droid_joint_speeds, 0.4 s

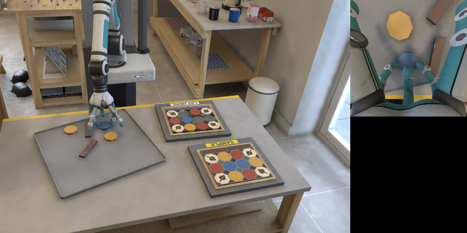R joints 16 7 137 13 21 116, 467 -95 35, 28 0 -96, -77 -60 -22, 96, tips 0 -119 127, 111 -36 130, 15 25 148, 12 -17 93, -30 -13 149. Torso joints 511. Base. Camera 1738 -170 969, -78 25 -58, 27 96 6

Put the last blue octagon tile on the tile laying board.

[-0.33, -0.21, -0.02, -0.16, 0.22, 0.23, 0.49, 0.000, 0.000, 0.000, 0.000, 0.000, 0.000, 0.000, 0.000, 0.000, 0.000, 0.000, 0.000, 0.000, 0.000, 0.000, 0.000, 0.000, 0.000, 0.000]
